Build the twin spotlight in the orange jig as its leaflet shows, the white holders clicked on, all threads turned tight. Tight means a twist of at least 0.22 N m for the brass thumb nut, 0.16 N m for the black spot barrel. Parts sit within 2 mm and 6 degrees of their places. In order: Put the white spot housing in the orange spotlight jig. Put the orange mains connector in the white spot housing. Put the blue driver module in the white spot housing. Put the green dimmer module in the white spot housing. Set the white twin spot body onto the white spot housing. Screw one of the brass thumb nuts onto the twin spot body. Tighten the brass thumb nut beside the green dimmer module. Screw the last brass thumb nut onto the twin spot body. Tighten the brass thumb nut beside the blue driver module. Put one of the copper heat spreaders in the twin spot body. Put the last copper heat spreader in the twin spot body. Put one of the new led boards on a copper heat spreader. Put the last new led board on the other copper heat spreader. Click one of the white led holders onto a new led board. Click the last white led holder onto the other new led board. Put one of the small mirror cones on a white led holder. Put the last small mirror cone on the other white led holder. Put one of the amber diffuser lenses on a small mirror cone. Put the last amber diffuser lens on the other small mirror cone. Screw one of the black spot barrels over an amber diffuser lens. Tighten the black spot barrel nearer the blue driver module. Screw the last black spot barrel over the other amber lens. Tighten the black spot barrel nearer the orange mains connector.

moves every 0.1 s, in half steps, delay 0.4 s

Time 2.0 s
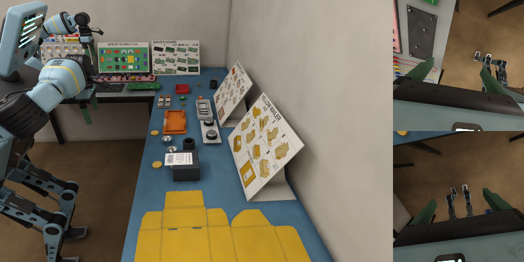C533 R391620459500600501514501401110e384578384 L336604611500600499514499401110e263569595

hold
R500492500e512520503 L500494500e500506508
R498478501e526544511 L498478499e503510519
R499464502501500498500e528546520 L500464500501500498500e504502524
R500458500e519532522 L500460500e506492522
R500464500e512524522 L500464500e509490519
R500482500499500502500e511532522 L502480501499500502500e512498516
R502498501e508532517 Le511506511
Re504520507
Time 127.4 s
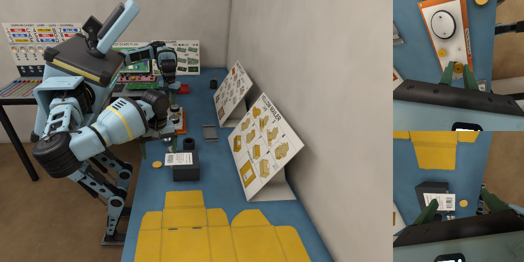C533 R466638419500600500405500467102e409599370 L461650545499600500406499533024e441593620

hold
hold
hold
hold
hold
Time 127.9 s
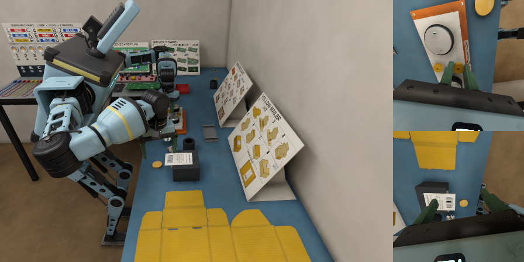C533 R466638419500600500405500467102e409599370 L460660541498600500405498532024e443599616

hold
L501508504e499496504
L502514509501500498500
L502514509
L501510504
L500514500
L500514500
L500512500
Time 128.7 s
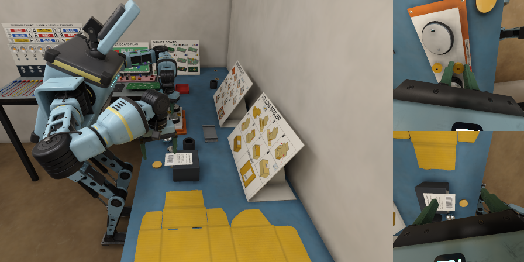C533 R466638419500600500405500467102e409600370 L460662542499600500405499532024e443599617

L500510500
hold
hold
hold
L500502500500548500500
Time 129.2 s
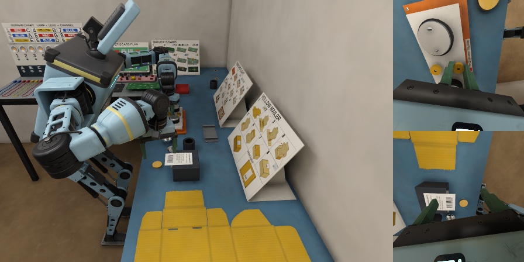C533 R466638419500600500405500467102e409599370 L460665542499600500405499532024e443600617

L500502500500594500500
L500502500500614500500e498496499
L500502500500614500500
L500502500500614500500
L500502500502616501500
L500502500502614501500e502494499
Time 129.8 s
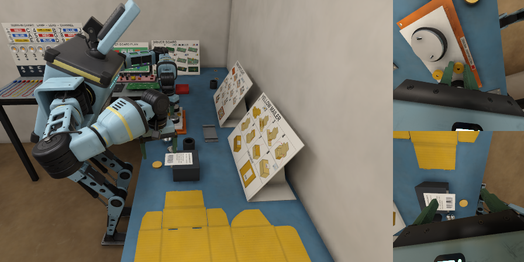C533 R466638419500600500405500467102e409599370 L460666542499600500422499562024e443601617

L500502500500614500500
L500502500500614500500
L502502501500614500500
L502502501500614500500e501494498
L502502501500614500500
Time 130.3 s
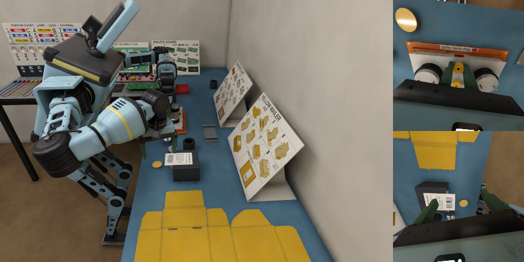C533 R466638419500600500405500467102e409599370 L460666542499600500517500599024e443600617

L502502501500614500500
L502502501500614500500
L502502499500614500500e501494498
L502502499501614498500
L501502498501614498500
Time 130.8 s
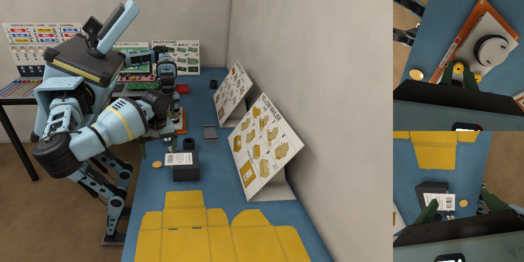C533 R466638419500600500405500467102e409599370 L460666542500600499594501533024e443599617

L500502500500614500500
L500502500500616500500
L500502500500614500500e501494498
L500502500500614500500
L500502500500614500500
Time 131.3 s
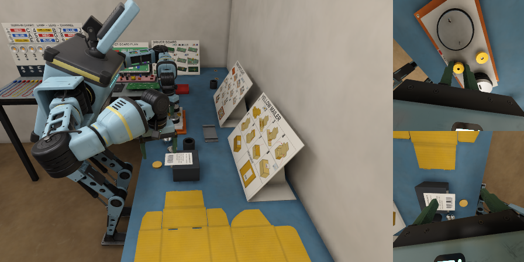C533 R466638419500600500405500467102e409599370 L460666542499600499575500434024e443599617

L500502500500616500500
L500502500500614500500e501496498
L498502499500614500500
L498502499500606500500
L498502499500568500500
